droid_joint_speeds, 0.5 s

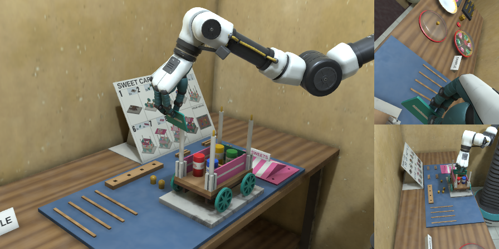R joints 57 10 59 6 -92 -30, 637 -341 301, -16 -29 -94, 91 32 -26, 0, tips 15 40 124, 23 54 125, 6 54 125, -10 42 56, -22 41 51. Torso joints 448. Base. Camera 928 579 617, -32 -88 -34, -95 32 3

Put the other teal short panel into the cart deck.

[-0.30, -0.06, 0.11, 0.08, 0.13, -0.24, 1.00, 0.000, 0.000, 0.000, 0.000, 0.000, 0.000, 0.000, 0.000, 0.000, 0.000, 0.000, 0.000, 0.000, 0.000, 0.000, 0.000, 0.000, 0.000, 0.000]
